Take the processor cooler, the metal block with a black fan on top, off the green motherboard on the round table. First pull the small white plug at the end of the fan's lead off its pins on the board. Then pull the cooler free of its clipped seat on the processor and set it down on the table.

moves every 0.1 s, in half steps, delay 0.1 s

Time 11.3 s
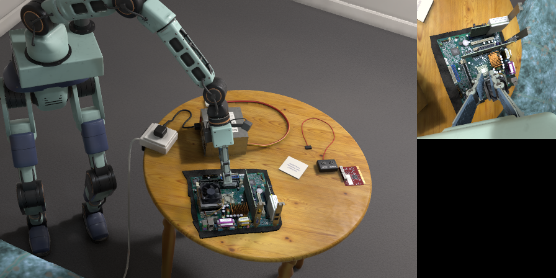C545 R542869579520593469509466406016e466751632

R503546482
R502552480
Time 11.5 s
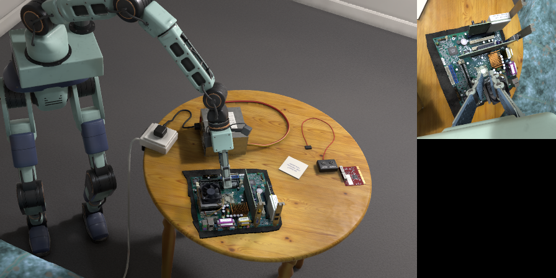C545 R542872578520593469509466406016e466752632

R501550483
R499538487
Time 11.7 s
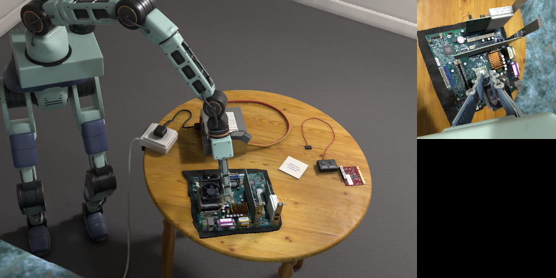C545 R543879576520593469509466406016e469759629

R497522490
R496510493
